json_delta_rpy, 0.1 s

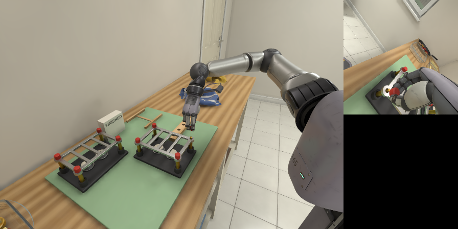R 388 -200 138, 0 -1 -100, 18 98 -1, 11, tips 13 28 105, 20 52 105, 5 51 105, -8 36 48. Base. Camera 329 312 497, 22 -83 -51, -97 -25 -2

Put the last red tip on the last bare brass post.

{"arm": {"position": {"x": 0.2, "y": 1.8, "z": -3.8}, "rotation": {"roll": -0.1, "pitch": 0.0, "yaw": 0.3}, "grip": 0.00}}
